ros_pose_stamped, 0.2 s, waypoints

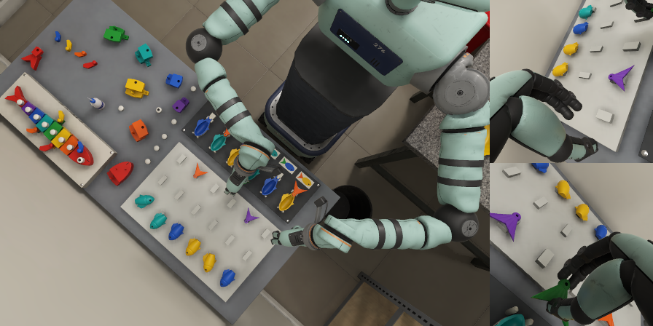R 568 -7 869, 0 1 -100, 100 1 0, 21, tips 13 19 105, 20 52 105, 5 52 106. L 577 189 920, 0 0 -100, -87 49 0, 33, tips 13 -16 105, 20 -62 106, 5 -62 105. Base. Camera 569 23 1838, -7 -6 -100, -67 74 0
right_pose: {position: {x: 0.5679, y: -0.0073, z: 0.8692}, orientation: {x: -0.702, y: -0.712, z: -0.005, w: 0.003}}
right_gripper: {position: 0.0206}
right_thumb: {thumb_x: 0.0129, thumb_y: 0.0192, thumb_z: 0.1046}
right_index: {index_x: 0.0198, index_y: 0.0524, index_z: 0.1050}
right_middle: {middle_x: 0.0052, middle_y: 0.0524, middle_z: 0.1056}
left_pose: {position: {x: 0.5768, y: 0.1885, z: 0.9201}, orientation: {x: -0.505, y: 0.863, z: 0.001, w: 0.001}}
left_gripper: {position: 0.0329}
left_thumb: {thumb_x: 0.0128, thumb_y: -0.0164, thumb_z: 0.1048}
left_index: {index_x: 0.0201, index_y: -0.0621, index_z: 0.1055}
left_middle: {middle_x: 0.0054, middle_y: -0.0618, middle_z: 0.1053}
base: {forward: 0.0000, left: 0.0000, turn_left: 0.000}

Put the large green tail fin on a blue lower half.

right_pose: {position: {x: 0.5288, y: 0.0232, z: 0.8686}, orientation: {x: -0.702, y: -0.712, z: 0.001, w: 0.002}}
right_gripper: {position: 0.0057}
right_thumb: {thumb_x: 0.0137, thumb_y: 0.0303, thumb_z: 0.1025}
right_index: {index_x: 0.0188, index_y: 0.0472, index_z: 0.1035}
right_middle: {middle_x: 0.0051, middle_y: 0.0466, middle_z: 0.1035}
left_pose: {position: {x: 0.5768, y: 0.1885, z: 0.9202}, orientation: {x: -0.505, y: 0.863, z: 0.001, w: 0.001}}
left_thumb: {thumb_x: 0.0126, thumb_y: -0.0161, thumb_z: 0.1048}
left_index: {index_x: 0.0201, index_y: -0.0623, index_z: 0.1055}
left_middle: {middle_x: 0.0053, middle_y: -0.0615, middle_z: 0.1052}
base: {forward: 0.0001, left: 0.0000, turn_left: 0.000}
